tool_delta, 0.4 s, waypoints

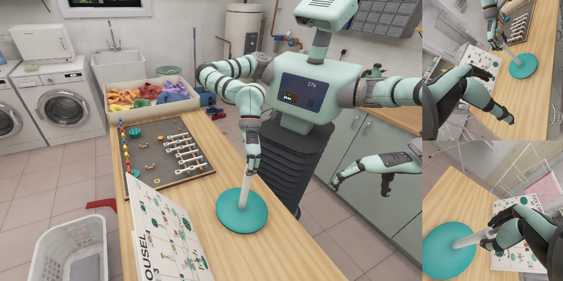R 128 425 435, -1 100 1, -2 1 -100, 31, tips 12 18 104, 18 61 106, 4 61 106. L 332 339 285, 0 100 -1, 97 0 -22, 81, tips 13 10 103, 18 -89 104, 3 -90 105. Base. Camera 647, 1 60 80, 100 -2 0

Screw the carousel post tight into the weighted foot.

R499500501499500399501t500500500m500500500 L499501500500500500500t500500500 B500500500
